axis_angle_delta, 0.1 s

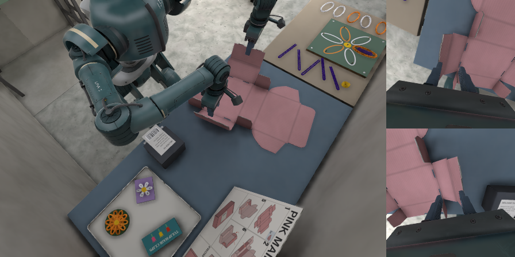R 440 -80 146, 1 2 -100, 10 -99 -2, 40. L 413 268 146, -1 -3 -100, 12 -99 3, 40. Base. Camera 614 -436 782, -27 35 -90, 83 56 -4

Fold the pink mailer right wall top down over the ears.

right position: -3.5 2.5 1.0; rotation: 0.02 -1.00 0.00 3.9
left position: 3.4 -2.6 1.1; rotation: 0.07 1.00 0.00 2.8
base: 0.0 0.0 0.0
